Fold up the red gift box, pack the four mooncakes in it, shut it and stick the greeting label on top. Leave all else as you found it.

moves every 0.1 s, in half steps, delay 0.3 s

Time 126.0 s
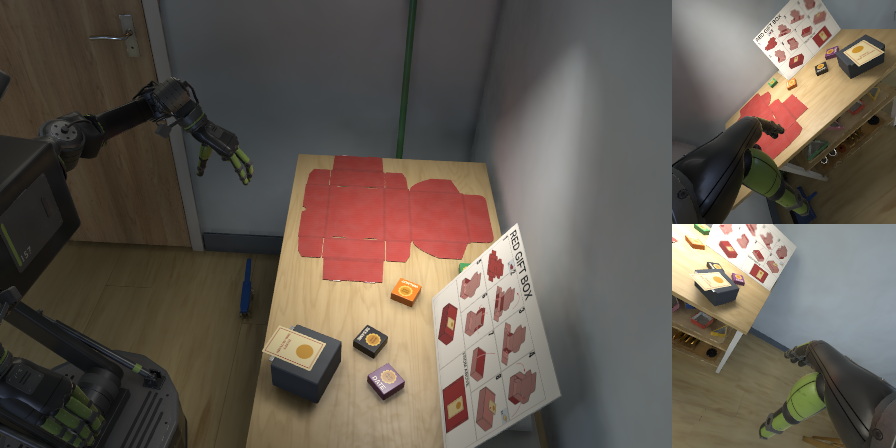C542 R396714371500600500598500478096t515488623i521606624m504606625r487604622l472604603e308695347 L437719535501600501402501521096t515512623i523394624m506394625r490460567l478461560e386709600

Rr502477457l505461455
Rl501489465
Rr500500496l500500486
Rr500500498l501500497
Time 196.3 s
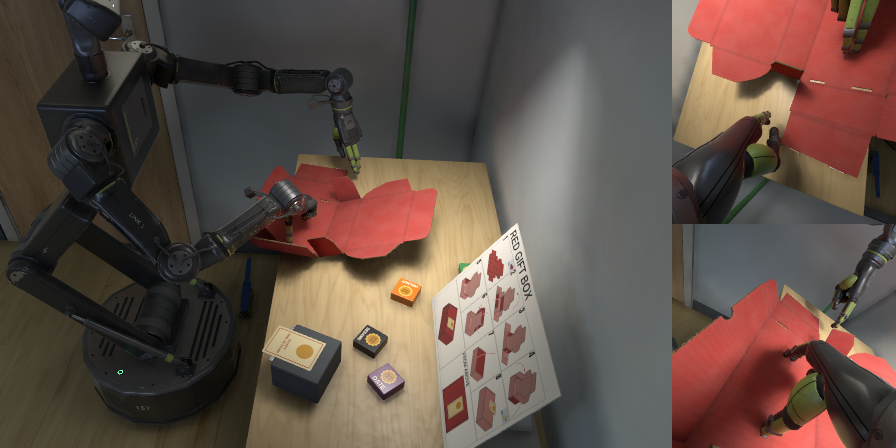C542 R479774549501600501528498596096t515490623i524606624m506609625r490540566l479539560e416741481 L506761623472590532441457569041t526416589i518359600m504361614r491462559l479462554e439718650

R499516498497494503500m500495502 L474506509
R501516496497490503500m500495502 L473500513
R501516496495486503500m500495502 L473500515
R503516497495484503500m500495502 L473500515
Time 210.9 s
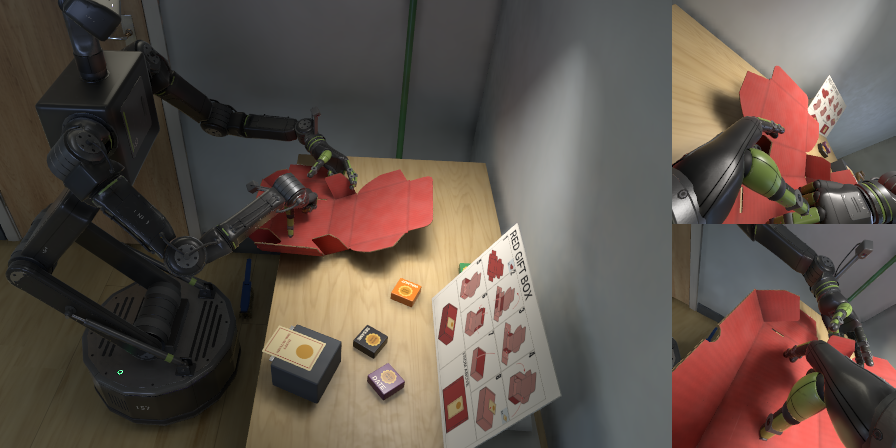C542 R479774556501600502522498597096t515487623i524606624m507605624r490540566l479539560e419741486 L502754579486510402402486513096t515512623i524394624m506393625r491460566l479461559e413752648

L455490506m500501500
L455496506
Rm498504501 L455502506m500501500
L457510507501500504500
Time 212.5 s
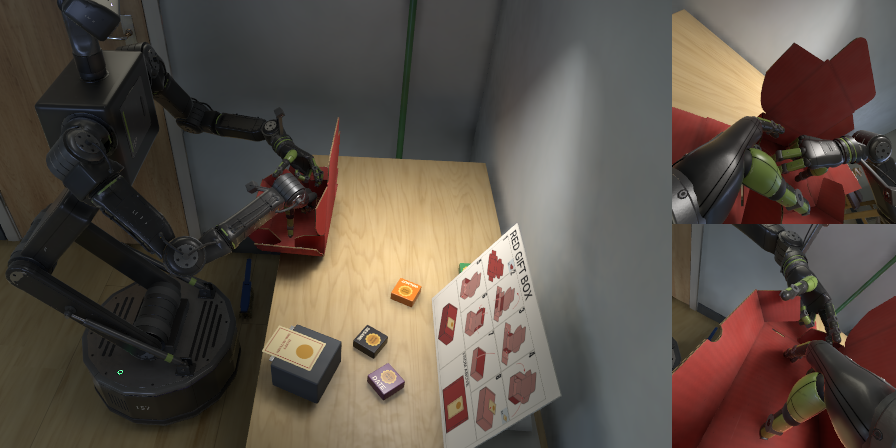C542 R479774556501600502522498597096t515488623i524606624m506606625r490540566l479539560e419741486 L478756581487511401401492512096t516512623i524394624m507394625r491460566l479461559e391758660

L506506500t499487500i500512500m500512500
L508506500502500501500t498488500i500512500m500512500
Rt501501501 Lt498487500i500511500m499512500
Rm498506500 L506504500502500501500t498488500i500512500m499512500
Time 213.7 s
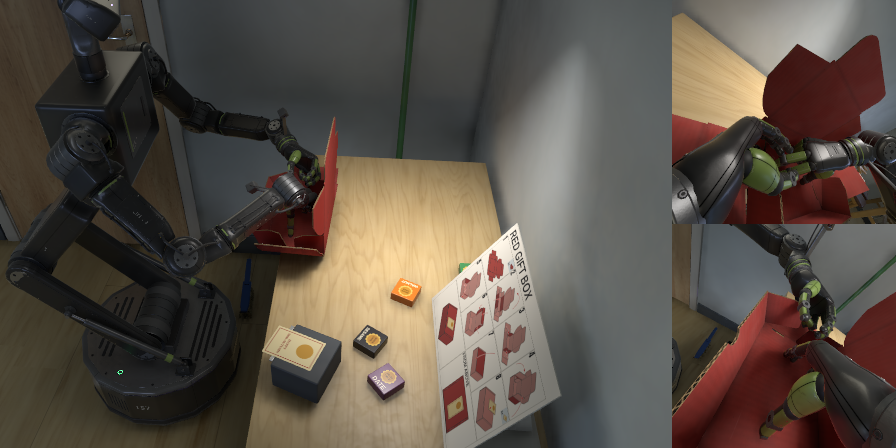C542 R479774556501600502522498598096t515488623i524606624m506607625r490540566l479539560e419741485 L481757581487514402401493512020t516472625i524438626m507436626r491460566l479461559e394757659

L506504500499500496500t501488496i499507498m500508497r499500498l500499499
Rt501500499 L506504500499500496500t502480492i498510496m499510495r499500497l501500497
Rt501498499 L506504500499500496500t501486495i499506498m500507497l501499497
Rt500495498m499503501 L506504500499500496500t500497499i500501500m500502500r500500497
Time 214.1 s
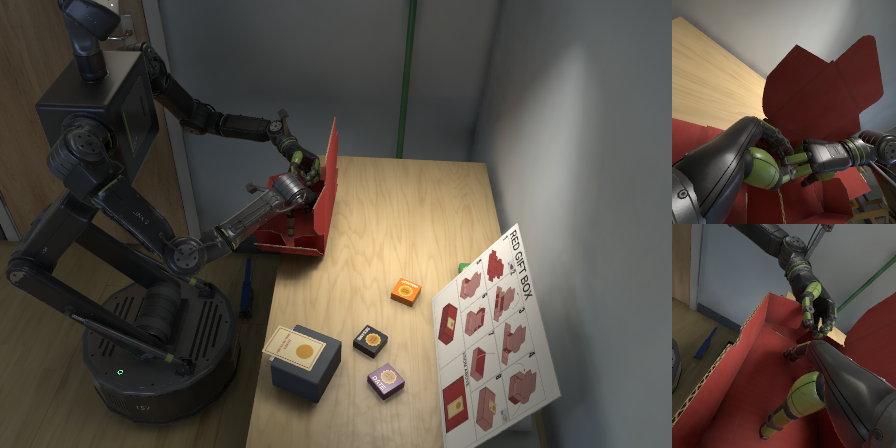C542 R479774556501600502522498597096t515488623i524606624m506608625r490540566l479539560e419741486 L482757581487514402401496512010t515467624i524442625m506441626r491460566l479461559e394758658

Rt500494498 L506504500500500494500t500502501i500499500m500498501r500500497l501500498
L506504500500500494500t499503501i500499500m500497501l500500498
Rt500498499m499502501 L506506500498500493500t499504501i500498500m500496501r500500497l500500498
L506508500496500491500t499504502r500499498l500499498
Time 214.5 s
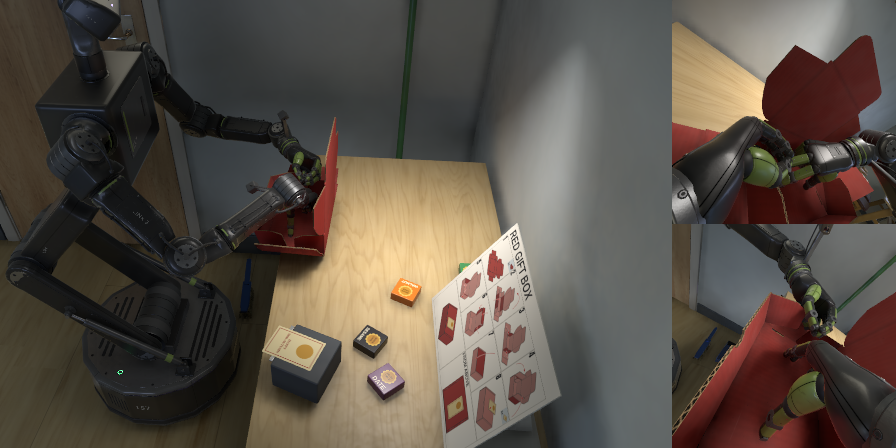C542 R479774556501600502522498597096t515486622i524606624m506608625r490540566l479539560e419741486 L483758581488515402401500512000t517456621i523446624m506447623r490459562l479460556e394759656

Rt500501500m500501501 L506508500497500489500t499505502i500498501m500496502l500499499
Rm500500501 L506512500499500487500r500499501l500500501
Rt499500500 L506512500497500487500t499503501r500500502l500501502
Rt500501500 L506514500497500487500t498503501i501499500r500500503l501501503
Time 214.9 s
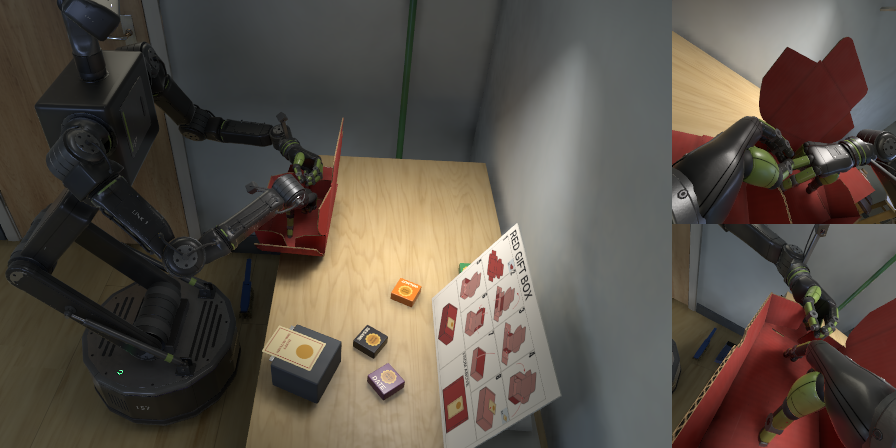C542 R479774556502600503523497597096t515483620i524606624m506609625r490540566l479539560e419741485 L484758581489514402401508512000t516460623i523444624m506446623r490459559l479460554e394760654

Rm500499502 L506516500497500487500
Rt500501500 L504516499497500489500r500500502l501500502
Rt499498500m500498502 L504516499499500489500t498504500r500500502
Rt500503502 L504518499498500491500m499498500l500500501
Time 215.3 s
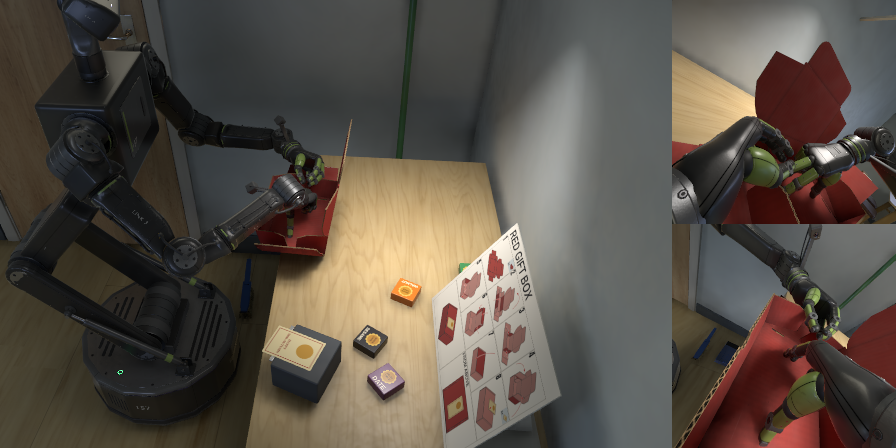C542 R479774556502600503523497597096t515483620i524606624m506609625r490540566l479539560e419741485 L485758581491514401403521512003t517461624i524442625m507444624r490459562l479461556e394762648

L502520499497500495500t498505501l500500501
Rt500505502m500497501 L501520498499500498500
Rt500505502 L501522498499500498500r500501501
Lm499499501
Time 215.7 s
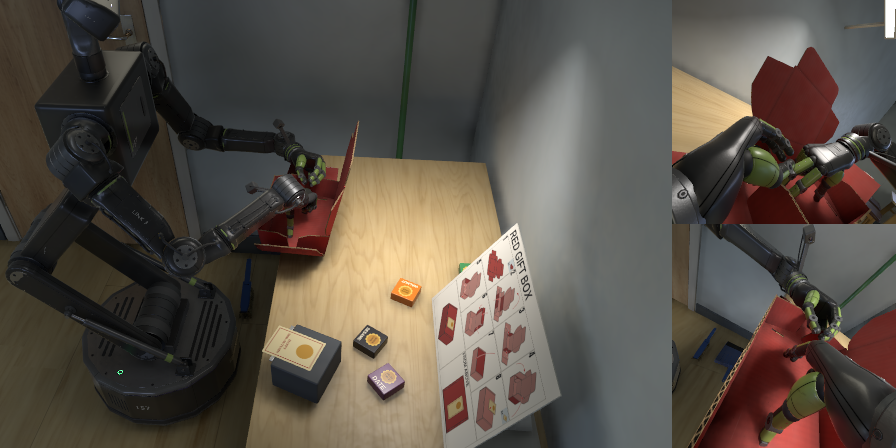C542 R479774556502600503523497597096t515484621i524606624m506608625r490540566l479539560e419741485 L486758581491514401405529512002t518460623i524442625m507443624r490459564l479461558e394763645

Rm501496502 L498520499498498499500
L498520499498498499500
Rm501495502 L499520498498500499500l500500501
Rt500503501
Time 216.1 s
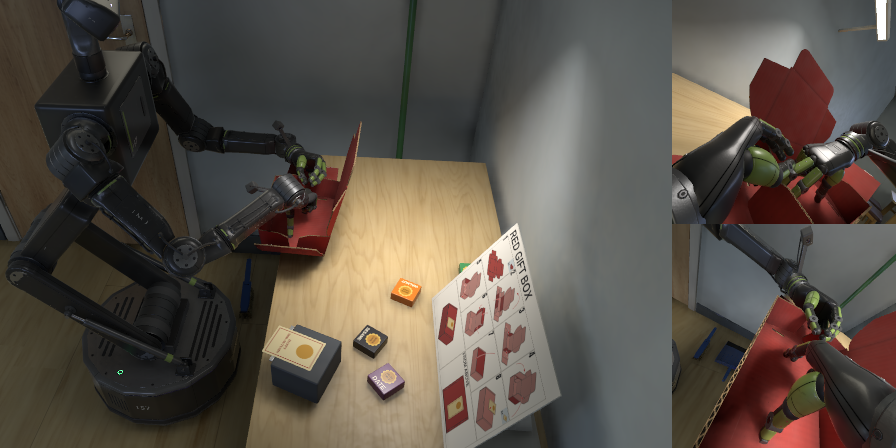C542 R479774556502600502523498597096t515485621i524606624m506608625r490540566l479539560e419741486 L486759581492514401406533512003t518460623i524442625m507441625r490460565l479461558e395763644

L497522497
Rt500501500m500494503 L497524497499498502500
Rt499498499 L497526497
Rt499496499 L497528497
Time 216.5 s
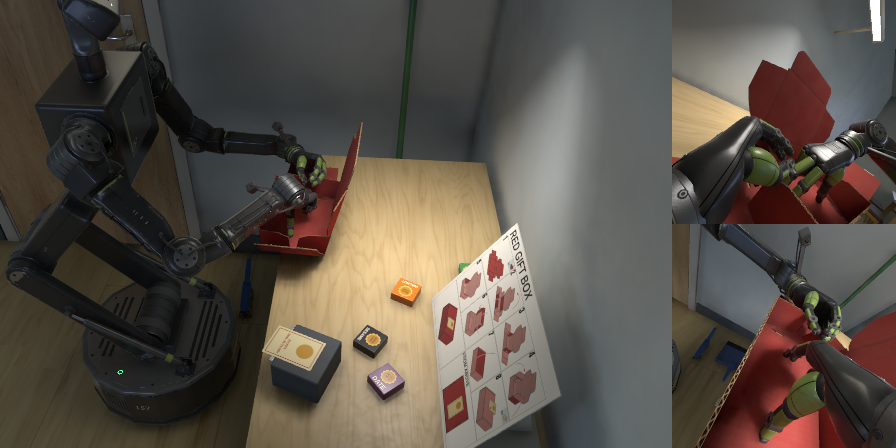C542 R479774556502600502523498597096t515485621i524606624m506608625r490540566l479539560e419741486 L486759581492514401407535512002t518459623i524442625m507441625r490460565l478461559e395764643

Rt499497499
Rm501494502
Rt500502500
Rt501505503
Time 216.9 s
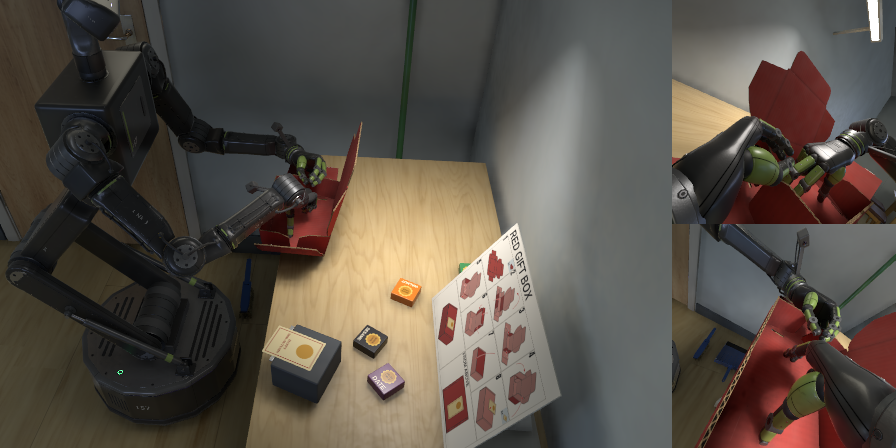C542 R479774556502600503523497597096t514483621i524606624m506607625r490540566l479539560e419741486 L486759581493515401408537512001t519457623i524442625m507441625r490460565l478461559e395764642

R497518495
R499502489
R502482484t501504502
R505458481
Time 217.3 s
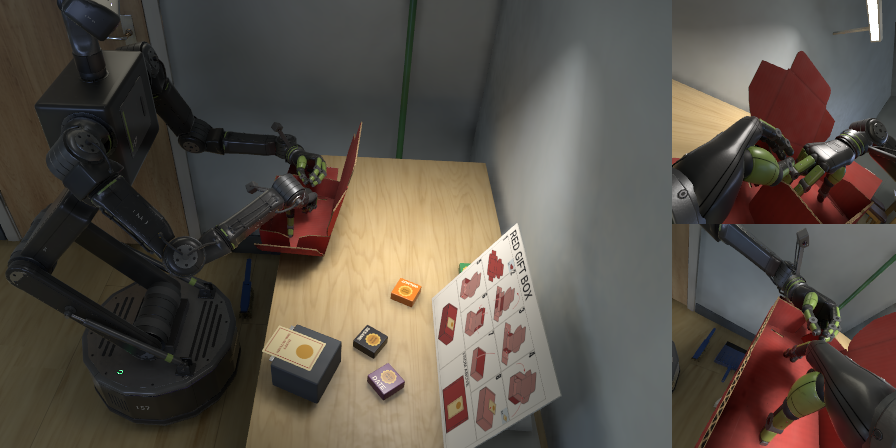C542 R479774556502600502523497597096t514485622i524606624m506607625r490540566l479539560e419741486 L486759581493515401408537512001t519457623i524442625m507441625r490460565l478461559e395764642

R508434479498498501500t500501500m500500499
R506418472t500499500m499504498
R501408465
R497404458
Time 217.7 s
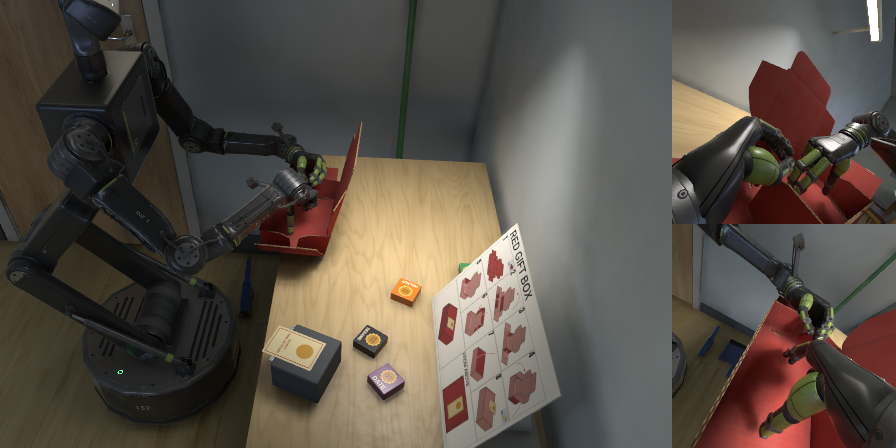C542 R479768553500600499522501597096t515489623i524606624m507602627r490540566l479539560e420739484 L487759581493515401408537512001t518457623i524442625m508441625r490460565l478461559e395764643

R489408449500502500500m500501500
R473432432500508500500
R459460416502514501500
R448482404504518501500
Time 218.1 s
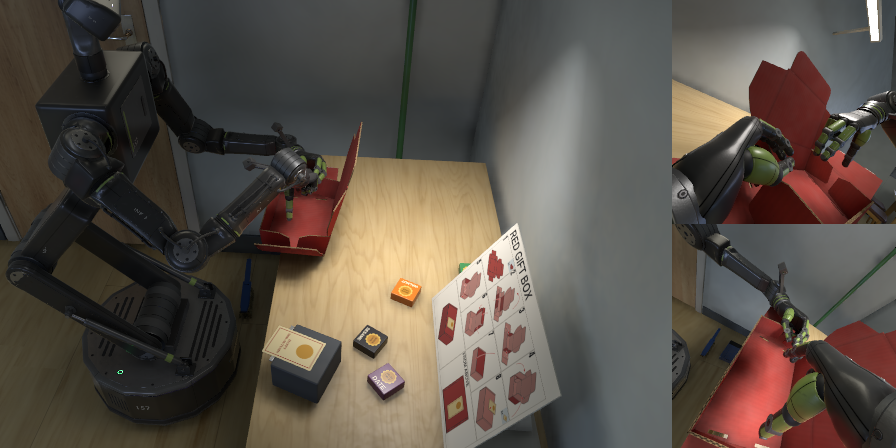C542 R479748545500600499522501597096t515488623i524606624m506606625r490540566l479539560e424731479 L487759581493515401408537512001t518457623i524442625m508441625r490460565l478461559e395764642

R441492398504520501500
R439496398502522501500
R439498400502522501500
R438504404504522501500
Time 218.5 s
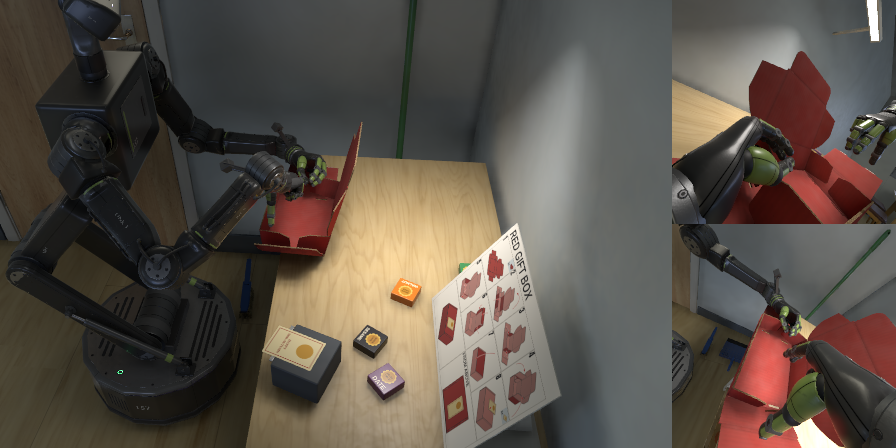C542 R469740526501600501533499594096t515488623i524606624m506606626r490540566l479539560e414728465 L487759581493515401408537512001t518457623i524442625m508441625r490460565l478461559e395764642

R437510412504522499500e370450424
R446518435505520497500e381424435
R456524458505516497500e398400449
R461526470505514497500e415366462
